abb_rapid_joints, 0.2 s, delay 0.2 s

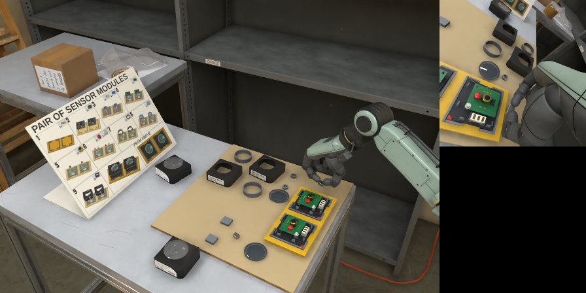R joints 34 -1 114 4 -82 -8, 476 -229 64, -9 4 -99, 90 -43 -10, 3, tips 22 40 129, 24 69 131, 8 54 75, -13 52 68. Torso joints 832. Base. Camera 416 696 829, 30 -76 -58, -94 -34 -3
MoveAbsJ [34.2,-0.9,113.5,4.3,-81.6,-8.2], vmax, fine, tool0;
g_MoveTo 2.6;
Set_thumb [22.5,39.8,128.8];
Set_index [24.2,69.3,131.2];
Set_middle [8.2,53.6,75.3];
Set_ring [-13.4,51.6,67.8];
Set_torso [832.0];
Set_base [0.0,0.0,0.0];

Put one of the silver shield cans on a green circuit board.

MoveAbsJ [33.4,0.9,110.8,11.1,-82.7,-20.3], vmax, fine, tool0;
g_MoveTo 0.0;
Set_thumb [23.4,46.5,125.8];
Set_index [25.8,63.5,128.1];
Set_middle [8.2,53.5,75.9];
Set_ring [-13.3,51.0,68.1];
